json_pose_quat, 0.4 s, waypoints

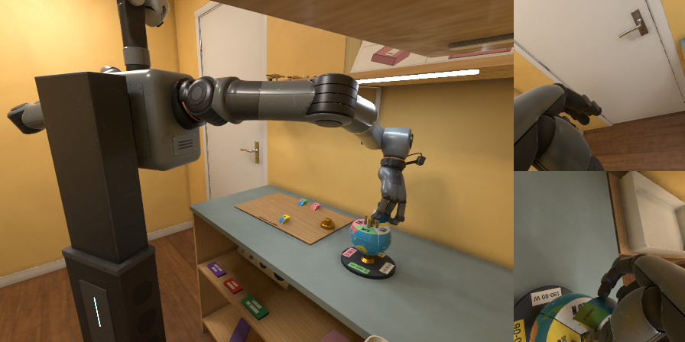R 304 -641 177, 19 31 -93, -93 -25 -28, 17, tips 15 29 124, 27 80 109, 6 44 75, -14 68 121. L 417 443 437, 0 -1 -100, -100 -1 0, 96, tips 17 13 122, 29 -106 123, 6 -107 125, -18 -107 121. Base. Camera -484 -598 495, 88 41 -25, 42 -91 -1
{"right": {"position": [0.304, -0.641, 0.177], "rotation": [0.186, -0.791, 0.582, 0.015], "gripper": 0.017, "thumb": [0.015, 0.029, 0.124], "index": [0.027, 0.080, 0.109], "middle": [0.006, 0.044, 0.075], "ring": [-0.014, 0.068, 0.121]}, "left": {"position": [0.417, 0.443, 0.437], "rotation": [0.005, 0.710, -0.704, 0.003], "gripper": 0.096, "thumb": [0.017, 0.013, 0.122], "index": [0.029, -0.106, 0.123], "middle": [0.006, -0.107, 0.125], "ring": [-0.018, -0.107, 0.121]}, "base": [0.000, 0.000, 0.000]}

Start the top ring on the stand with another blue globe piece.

{"right": {"position": [0.304, -0.642, 0.175], "rotation": [0.189, -0.793, 0.579, 0.028], "gripper": 0.003, "thumb": [0.016, 0.032, 0.124], "index": [0.027, 0.077, 0.109]}, "left": {"position": [0.417, 0.444, 0.437], "rotation": [0.008, 0.711, -0.703, 0.004]}}
